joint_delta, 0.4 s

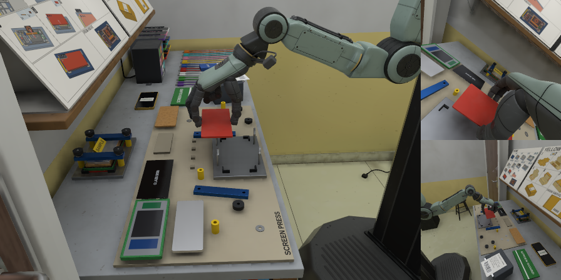R joints 15 4 110 -3 -74 4, 589 -127 118, 4 -1 -100, 94 -33 4, 72, tips 20 9 149, 30 100 150, 8 100 150, -13 52 68. Torso joints 731. Base. Camera 853 602 504, -28 -82 -50, -94 34 -3

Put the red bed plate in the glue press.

R460423513475555543485t501511500i500496500m500494499r500499500 B500500500
